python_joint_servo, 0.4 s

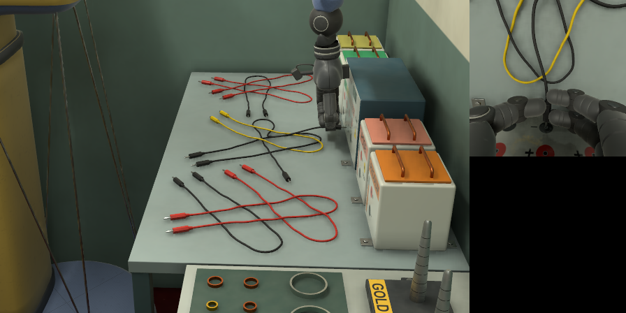R joints 91 29 -123 97 -55 -8 68, 765 -162 39, 9 -1 -100, 2 100 0, 1, tips 0 -14 159, 15 8 161, -15 13 161. Torso joints 882. Base. Camera 604 -1704 682, -4 90 -43, 100 5 0
arm.servo_j([1.581, 0.507, -2.152, 1.691, -0.968, -0.147, 1.179])
arm.gripper.move(0.001)
arm.move_thumb(0.000, -0.014, 0.159)
arm.move_index(0.015, 0.008, 0.161)
arm.move_middle(-0.015, 0.013, 0.161)
torso.move(0.882)
base.move(0.000, 0.000, 0.000)

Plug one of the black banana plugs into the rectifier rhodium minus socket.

arm.servo_j([1.575, 0.500, -2.149, 1.664, -0.966, -0.137, 1.165])
arm.gripper.move(0.000)
arm.move_thumb(0.000, 0.009, 0.142)
arm.move_index(0.015, -0.012, 0.148)
arm.move_middle(-0.015, -0.008, 0.148)
